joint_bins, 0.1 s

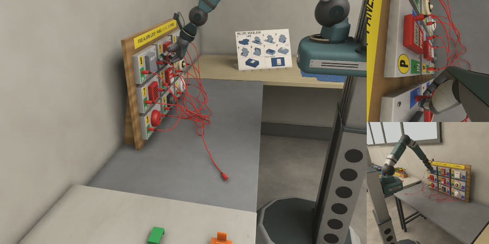R joints -12 38 103 6 138, 691 151 1133, 71 57 -43, -5 -56 -83, 1, tips 15 37 125, 16 59 125, 7 45 64. Torso joints 835. Base. Camera 155 1236 1442, 34 -83 -45, -93 -36 -4

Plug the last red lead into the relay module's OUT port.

128 129 131 119 131 0 128 128 128 128 128 128 128 128 128 128 128 128 128
